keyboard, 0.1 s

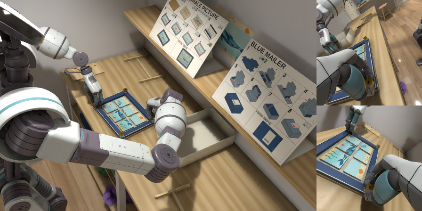R 45 1288 1279, 0 100 -1, -54 1 84, 13, tips 20 42 153, 34 75 154, 8 76 153. L -294 1288 1394, 0 100 0, -74 0 67, 15, tips 22 -41 153, 34 -76 154, 8 -77 154. Base. Camera 1342, 4 68 73, 100 -5 0

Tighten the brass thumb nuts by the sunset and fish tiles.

R> e7 x13 thumb 0 -2 1 middle 0 1 1 L> e8 x15 thumb 0 -2 0
